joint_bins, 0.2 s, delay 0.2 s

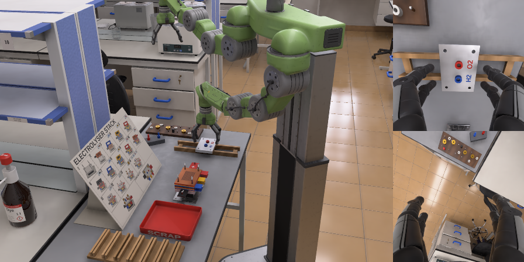R joints 75 84 17 13 62 -150 -6, 239 -800 448, 0 0 -100, 99 -12 0, 126, tips 18 -74 147, 18 74 147, -18 73 147, -18 -74 147. L joints -80 35 21 32 34 -107 81, 180 -357 65, 0 0 -100, -84 54 0, 93, tips 18 55 147, 18 -55 147, -18 -54 147, -18 55 147. Torso joints 829. Base. Camera 742 1336 1076, -25 -84 -48, -95 31 -4

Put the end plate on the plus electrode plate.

128 128 129 128 128 128 128 255 128 128 128 128 128 128 128 128 128 128 128 128 128 133 120 124 124 138 124 190 128 128 128 128 128 128 128 128 128 128 128 128 128 128 128 128
